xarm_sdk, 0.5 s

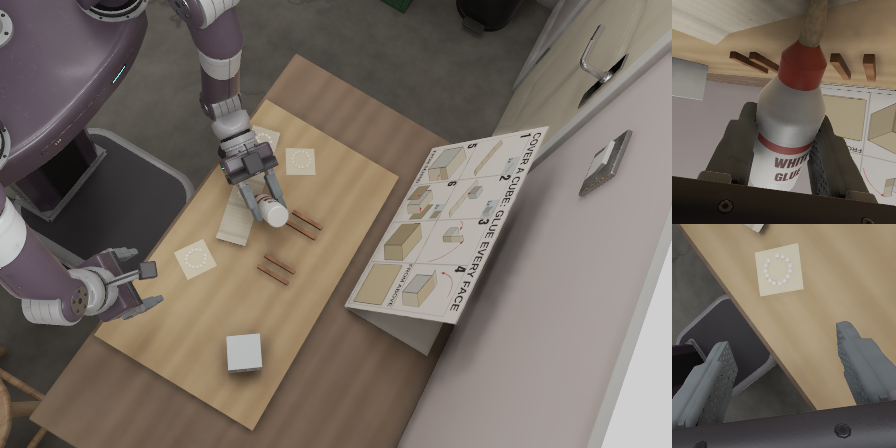R 394 -218 137, 10 46 -88, 87 -47 -15, 80. L 504 25 78, 77 -46 -44, 52 86 0, 41. Base. Camera 661 -338 1136, -3 36 -93, 86 48 16
right.set_servo_cartesian([394.5, -218.2, 136.6, -170.6, -26.4, 57.4])
right.set_gripper_position(725)
left.set_servo_cartesian([504.3, 25.0, 77.9, 179.4, 64.2, 148.4])
left.set_gripper_position(368)
base.move(0.0, 0.0, 0.0)

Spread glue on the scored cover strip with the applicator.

right.set_servo_cartesian([393.9, -218.4, 137.0, -170.6, -26.4, 57.4])
left.set_servo_cartesian([519.4, -29.1, 82.6, 179.3, 64.5, 148.3])
left.set_gripper_position(278)
base.move(0.0, 0.1, 0.0)
